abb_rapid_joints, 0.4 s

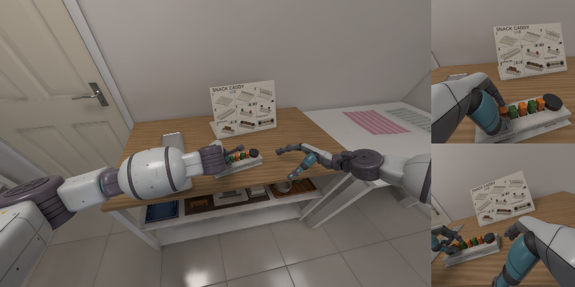R joints 112 103 -115 120 139 -9 -6, 529 -436 885, 20 74 -64, 96 -27 0, 119, tips 21 -14 152, 30 128 154, 6 130 155. L joints 92 21 -88 114 21 -76 112, 643 -197 862, 9 -46 -88, -99 -11 -5, 15, tips 21 -33 153, 23 -83 155, 8 -54 93. Torso joints 430. Camera 218 -23 1389, 70 -20 -68, -27 -96 0
T_ROB_R: MoveAbsJ [111.8,103.2,-115.4,120.2,139.0,-9.2,-6.1], vmax, fine, tool0;
T_ROB_R: g_MoveTo 119.0;
T_ROB_R: Set_thumb [21.2,-13.8,151.6];
T_ROB_R: Set_index [29.9,128.3,154.0];
T_ROB_R: Set_middle [5.7,130.3,154.7];
T_ROB_L: MoveAbsJ [92.2,21.3,-87.7,114.4,20.8,-76.4,111.6], vmax, fine, tool0;
T_ROB_L: g_MoveTo 14.9;
T_ROB_L: Set_thumb [21.3,-33.3,153.3];
T_ROB_L: Set_index [22.7,-83.0,155.1];
T_ROB_L: Set_middle [8.1,-54.3,92.6];
Set_torso [430.3];

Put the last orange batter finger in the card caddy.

T_ROB_R: MoveAbsJ [111.7,103.2,-115.5,120.2,139.0,-9.0,-6.1], vmax, fine, tool0;
T_ROB_R: Set_thumb [21.2,-13.9,151.5];
T_ROB_R: Set_index [29.8,129.4,154.0];
T_ROB_R: Set_middle [5.8,130.1,154.3];
T_ROB_L: MoveAbsJ [94.0,22.7,-86.0,117.6,23.5,-78.7,111.1], vmax, fine, tool0;
T_ROB_L: g_MoveTo 14.6;
T_ROB_L: Set_thumb [21.2,-33.6,153.2];
T_ROB_L: Set_index [22.5,-82.9,155.0];
T_ROB_L: Set_middle [8.0,-54.4,92.9];
